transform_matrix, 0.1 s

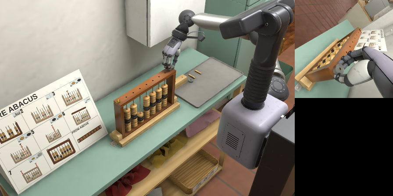R 491 -130 228, 0 -1 -100, 0 100 -1, 17, tips 11 26 104, 20 56 105, 6 55 105, -8 36 47. Base. Camera -277 762 1086, 54 -52 -66, -70 -71 0
matrix: -1.000 -0.003 -0.001 0.491 -0.003 1.000 -0.010 -0.130 0.001 -0.010 -1.000 0.228; gripper: 0.017; thumb: 0.011 0.026 0.104; index: 0.020 0.056 0.105; middle: 0.006 0.055 0.105; ring: -0.008 0.036 0.047
base: 0.000 0.000 0.000

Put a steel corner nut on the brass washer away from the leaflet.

matrix: -0.844 0.537 0.000 0.489 0.537 0.844 -0.003 -0.129 -0.001 -0.002 -1.000 0.228; gripper: 0.002; thumb: 0.013 0.034 0.102; index: 0.019 0.052 0.104; middle: 0.005 0.050 0.103; ring: -0.008 0.035 0.047
